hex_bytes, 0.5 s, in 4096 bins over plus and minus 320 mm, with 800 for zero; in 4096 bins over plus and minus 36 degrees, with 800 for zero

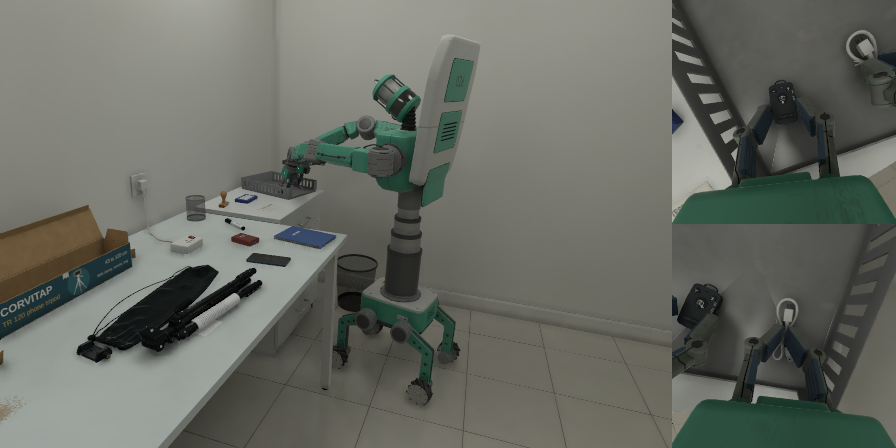R -192 599 2443, -27 95 17, 52 0 85, 4. L -249 603 2353, -28 91 30, 73 0 68, 32. Base. Camera 638, 2 32 95, 100 -5 0

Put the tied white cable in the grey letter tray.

7E77FF85B8017F2805CAD7CC7FF83B7FC76E7FF98A800800800
